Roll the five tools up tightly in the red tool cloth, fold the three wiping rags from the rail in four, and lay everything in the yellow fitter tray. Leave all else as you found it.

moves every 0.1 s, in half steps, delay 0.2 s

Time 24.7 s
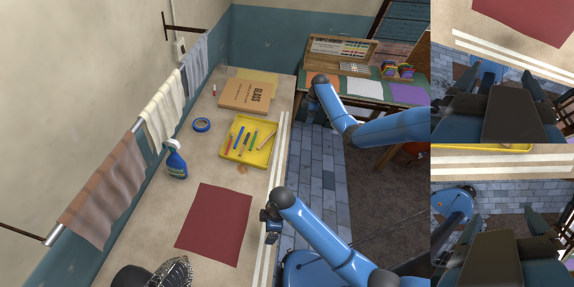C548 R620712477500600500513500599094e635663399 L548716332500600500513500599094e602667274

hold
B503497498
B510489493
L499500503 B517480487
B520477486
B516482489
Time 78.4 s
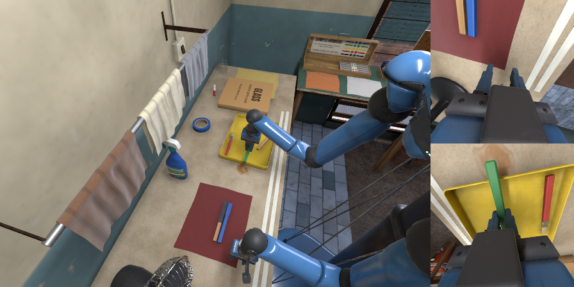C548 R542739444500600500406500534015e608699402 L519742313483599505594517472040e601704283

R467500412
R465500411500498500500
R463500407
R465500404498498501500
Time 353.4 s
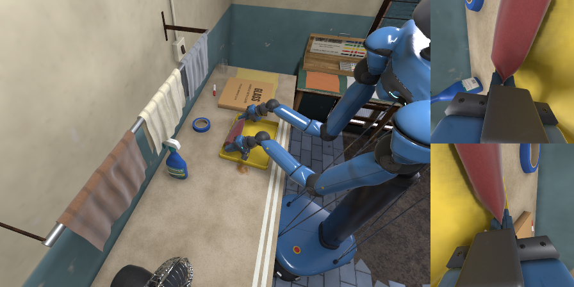C548 R537745514429565526439424523007e646715457 L514745453428565526561576478008e605709374

R501512497499500498500 L504512501499502498500
R501512497499500496500 L504512501499502496500
R501508497 L503510501499500496500
R501506497499500498500 L503506501
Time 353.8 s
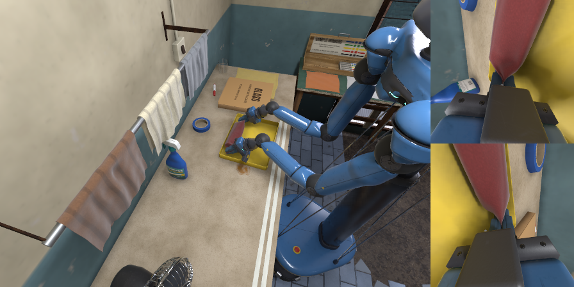C548 R537748514429566526438425523007e646715456 L515748453429566527561575477008e605709374

hold
R499500498
hold
L500500500
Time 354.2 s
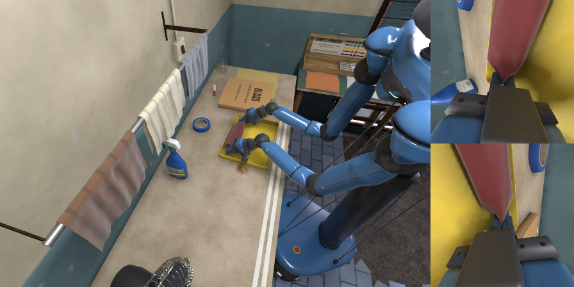C548 R537749514430566526438425523007e646715456 L515749453430566526562575477008e605709374

hold
hold
hold
hold
hold
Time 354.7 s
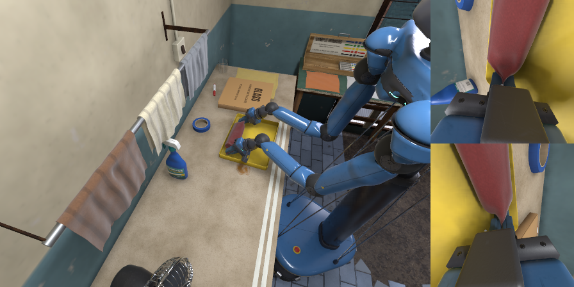C548 R537749514430566526438425523007e646715456 L515749453430566526562575477008e605709374

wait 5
R500498500 L500498500500500500510
R498498501500500500510 L498498501
R496496501 L496496501
R496496501500500500518 L494496502500500500518
R496494501 L494494502
R498492501500500500507 L500496500
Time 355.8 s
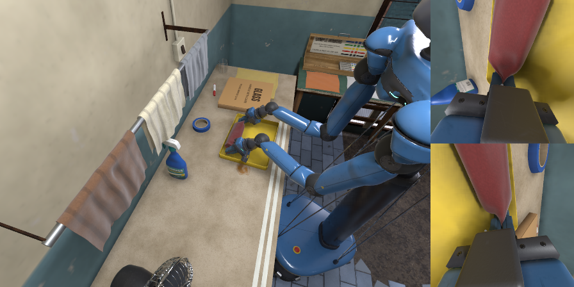C548 R536748514430566526438425523012e645715457 L514748453430566526562575477020e604709375

R506490500 L506492498
R514486497 L513486495
R523482492 L524482490
R532476489 L531476487500500500503
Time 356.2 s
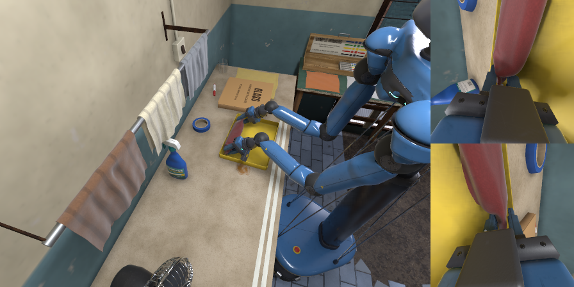C548 R537747514430566526438425523026e646715456 L515747453430567526562575477026e605709374

R536474488 L535474484
R538472487500500500503 L535472484
R539466484 L539466484501500502500
R541458484501500504500 L541458484501500504500
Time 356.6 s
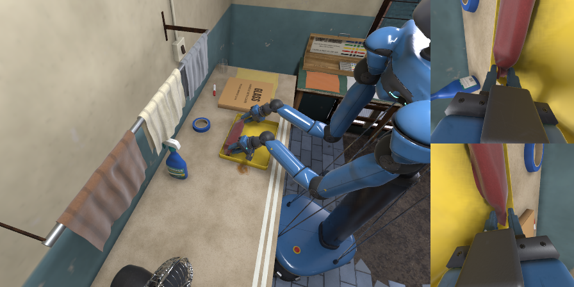C548 R544741511430566526438425523026e652716453 L522741450430567526562575477029e610712370

R544454480502500506500 L543454483502500506500
R543452479504500505500 L543452483502500506500
R536460481504500505500 L535458486502498506500
R524472490502500506500 L525472491
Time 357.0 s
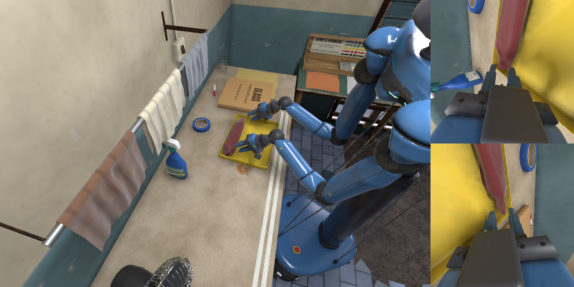C548 R554732507428564527440423523029e660715447 L531732447428564527560577477029e615714364

R511486496 L511488496501500502500
L502496499
hold
hold
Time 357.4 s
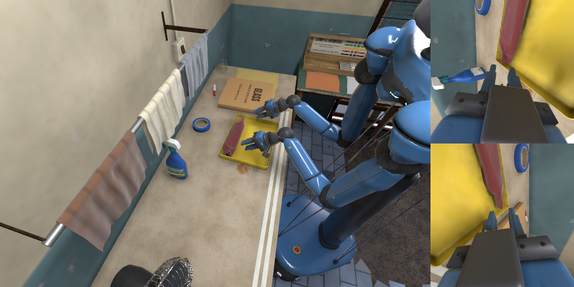C548 R558727505426562528442421521029e663715445 L536727445426562527558579478029e617714362

hold
R500490500e500492500 L500490500e500490500
R500476500e500476500 L500476500e500476500
R500460500e500464500 L500460500e500464500
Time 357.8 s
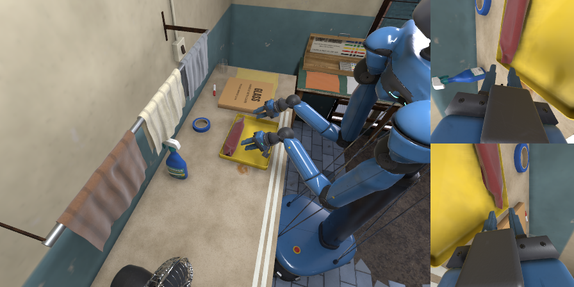C548 R558727505426562528442421521029e663714445 L535727445426562527558579478029e617713363

R500450500e496460501 L500450500e499460503
R500450500e497460503 L500450500e499460503
R500458500e500460500 L500460500e500460500
R500460500e500460500 L500460500e500460500
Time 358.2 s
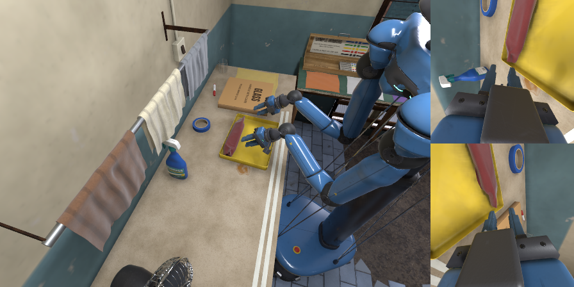C548 R558717505426562528442421521029e663706445 L535717445426562528558579479029e617705363

R499460498e500460500 L499460498e500460500
R500462500e500460500 L500462500e501460497
R500470500e503460497 L500470500e503460497
R502486499e503472497 Le502474495
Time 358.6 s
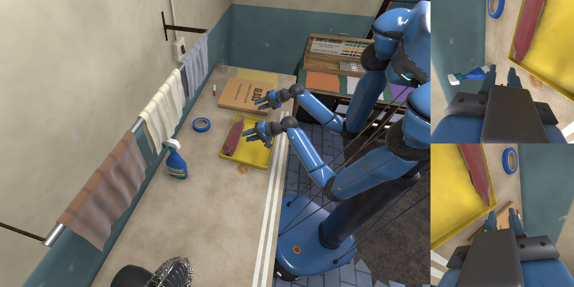C548 R558708505426562528442421521029e663697445 L535708445426562527558579478029e617696363

hold
hold
L500496500
hold
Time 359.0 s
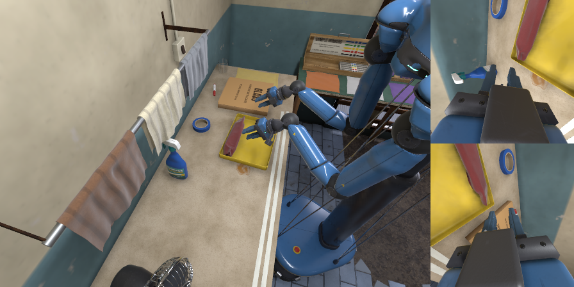C548 R558706505426562528442421521029e663693445 L535706445426562527558579478029e617693362

R499496498500500500503 L500498500500500500503
R495486493 L499488496
R491474486501498502500 L495472493501500502505
R483454476502498506500 L490452489502498506500
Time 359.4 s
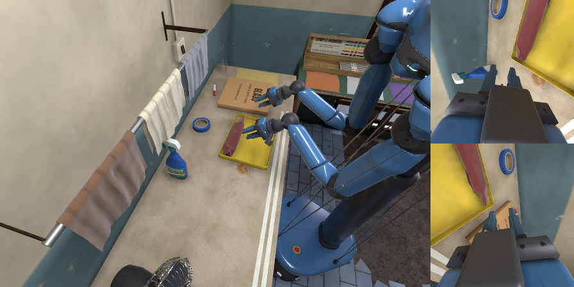C548 R558705505426562528442421521029e663693445 L535705445426562527558578478029e617693363

R476432466503498508505 L485432482503498508500
R468416458503498508500 L481416477503498508500
R467408454503498508500 L478408474503498508503
R467408454503496508500 L478408474503498508500
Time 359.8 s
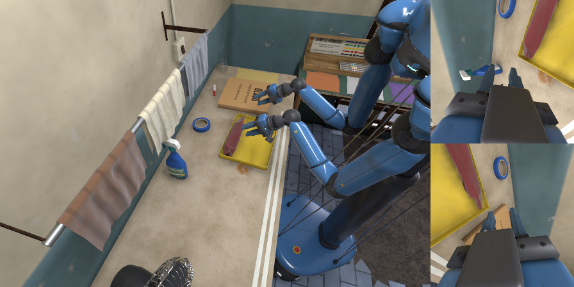C548 R553693499423558528445419519034e660694448 L533693441424558528555581480034e615692364

R466412457503496508500 L479412476503498508500
R467416459502498506500 L479416476503496508500
R467416461500498506503 L476418474502496506500
R467414459500496506500 L474414473501498504500
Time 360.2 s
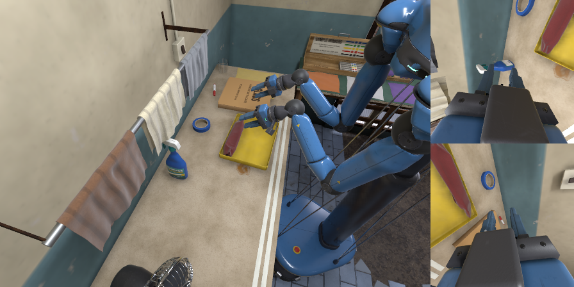C548 R546673489420553528450415517034e648694454 L528673436420553528550585483037e611691369

R464410457501496504504 L473410471501498504503
R464410457501498504500 L472410469502498506500
R465414459501498504500 L472414469502496506500
R468422462501498504500 L476424474
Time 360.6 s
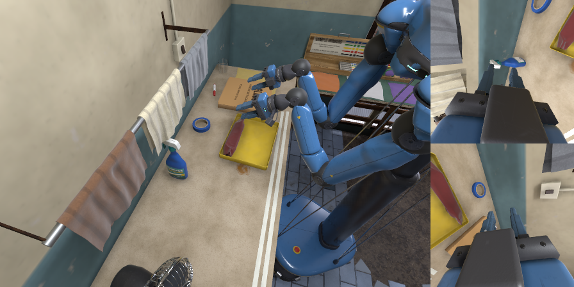C548 R539653480417550526452413515038e627690456 L522654430418550527548587485037e601686376

R474430467501498504500 L479432477501498502500
R481448477 L485448482
R487466486501498502500 L490464489501498502500
R493484492 L496480495
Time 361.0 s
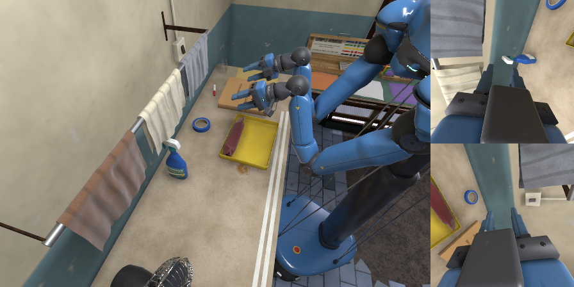C548 R532637472416547526455412514038e609683455 L517637424416548526546588486040e591680383

R499494498 L499494498499500503500
hold
hold
R494488500 L494488502
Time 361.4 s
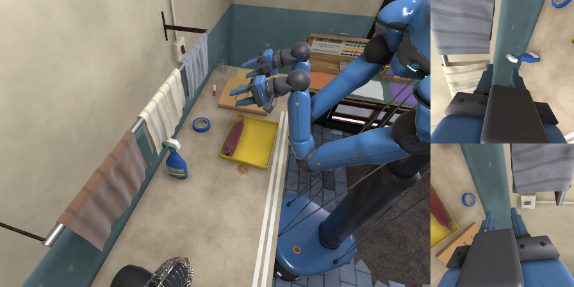C548 R531634471415547526455412513038e607682454 L516634423416547526545588486040e590679384

R484474501 L484474503
R470458506 L470458504
R461446509 L460446506502500499497
R453436510 L451434506
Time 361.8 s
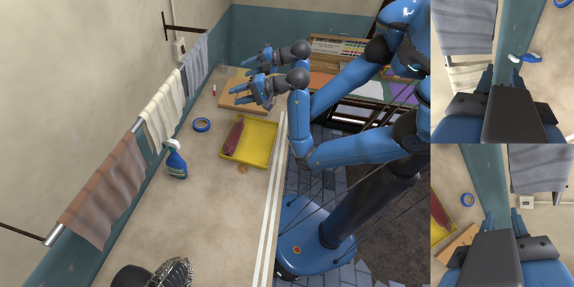C548 R528630471415547525455412513038e600678455 L514630423415547526545588486040e585675387

R448430510500500500497 L448430510
R449434511 L448434510
R449440511 L448440510
R445446513499500498500 L446446510499500498500
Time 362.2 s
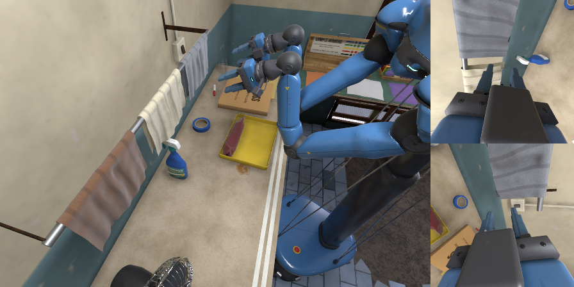C548 R517616473416547525455412513038e585664457 L503616425416547526545588487036e572662393

R441452514499500496500 L441454512499500496500
R438458517499500496500 L437458513498500494500
R438462517498500494500 L437462513498500494500
R450470513498500494500 L449470511498500494500
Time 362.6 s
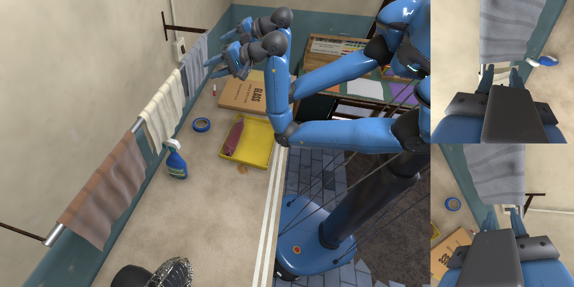C548 R505605476417549525453413514035e575651460 L490605428417549525548587486037e562648395

R467480507499500496500 L465480508
R484490503 L484488503499502498500
R498494501
hold
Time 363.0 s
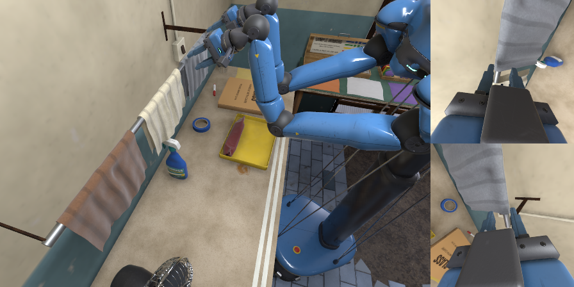C548 R494599479419553525449415515035e571642461 L479599430419553524551585485037e556639395

hold
hold
hold
R491506503 L491506503
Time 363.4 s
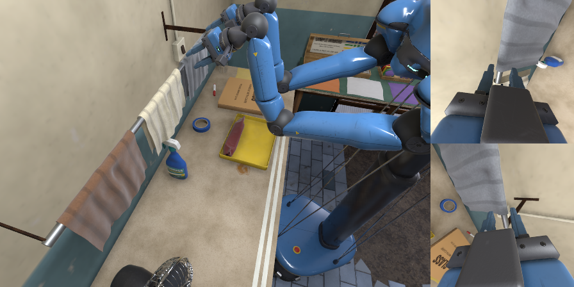C548 R495599479419553525449415515035e571642461 L480599430419553525551585484037e556639395

R480512505 L483510506
R469518509 L473516507501498502500
R462522511 L465522510
R462524513 L465522510
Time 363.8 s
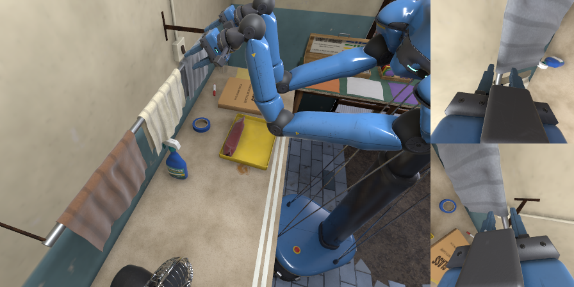C548 R492600480419553525449415515035e571643462 L477600431419553525551585484037e556639395

R470522511 L474518509
R479516507 L483514506
R489510504498500501500 L491510503
R494508500 L494506500
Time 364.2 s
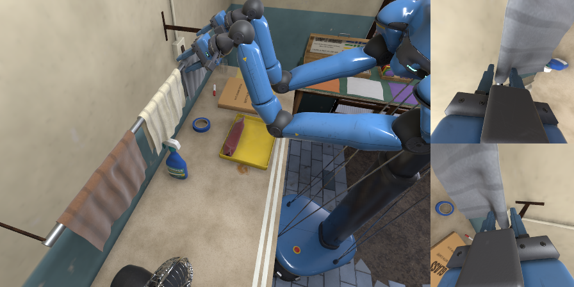C548 R483606482419553525449415515035e572644463 L470605433419553524551585485037e556640394

R496506499500500500500 L497506499
R498506501 L500506500
R502506499 L502506499
R504504499 L504504499
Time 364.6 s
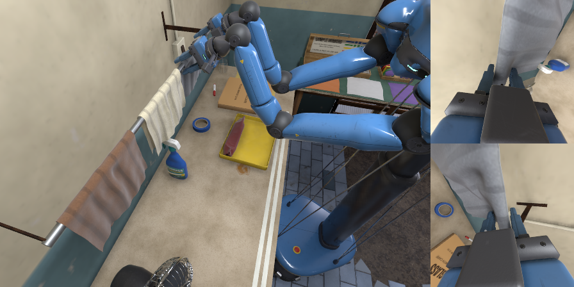C548 R482608483419553524449415516035e572644463 L468607433419553524551585485037e556641393

R504504499 L504504499500500500497
L503506501500500500509
hold
L502504499
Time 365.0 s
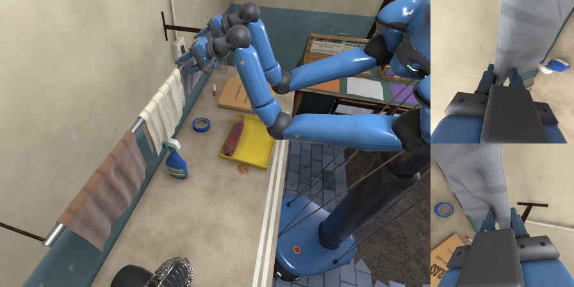C548 R482608483419553524450415516037e572645463 L469608433418552525550585485038e556642393

hold
hold
hold
hold
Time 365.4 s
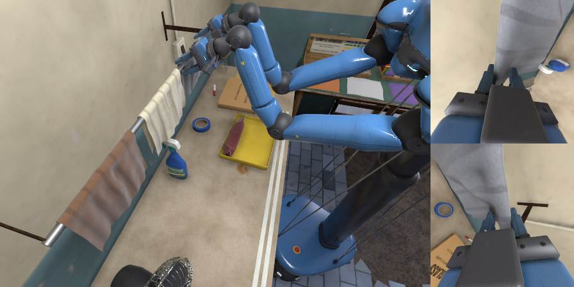C548 R482608483419553524450415516037e572645463 L469608433418552525550586485037e556642393

hold
hold
R506502498 L504504499
R509498497 L506502498
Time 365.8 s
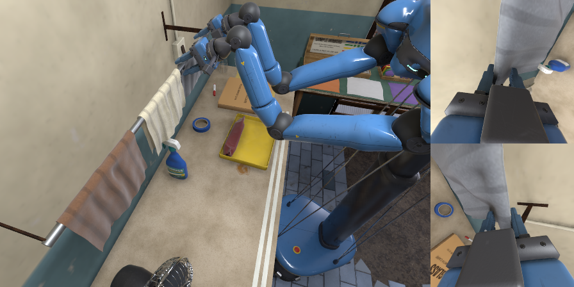C548 R482608483419553524449415516037e572645463 L469608433418552525550586485037e556642393

R515496495 L510498499
R519492493 L516494497
R521490493 L520492495
R521490493 L520492495
